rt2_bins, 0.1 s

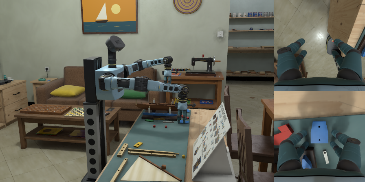R 600 -160 28, 0 0 -100, -6 -100 0, 61, tips 19 -39 131, 19 38 131, -19 39 131, -19 -39 131. L 440 395 161, 0 0 -100, 1 -100 0, 74, tips 19 45 131, 19 -45 131, -19 -45 131, -19 45 131. Base. Camera 694 -2080 687, -21 95 -23, 98 21 -2

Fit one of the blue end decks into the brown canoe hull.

0 128 128 128 128 128 128 114 128 128 128 128 128 128 128 128 128 128 128 128 128 128 128 128 128 128 85 128 128 128 128 128 128 128 128 128 128 128 128 128 128 128
